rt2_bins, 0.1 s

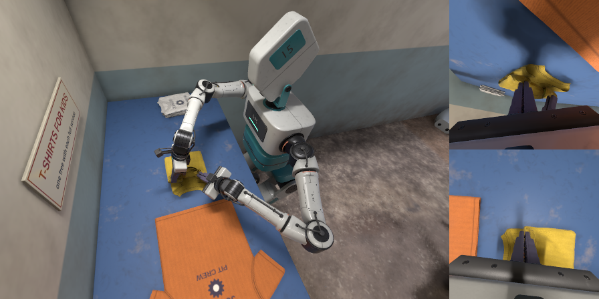R 554 84 46, 24 -2 -97, -8 -100 0, 3. L 433 99 46, 29 -75 -59, 76 56 -34, 2. Base. Camera 564 619 858, -27 -60 -76, -94 33 8

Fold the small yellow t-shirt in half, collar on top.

0 128 130 129 128 128 128 223 129 130 128 128 128 128 223 128 128 128
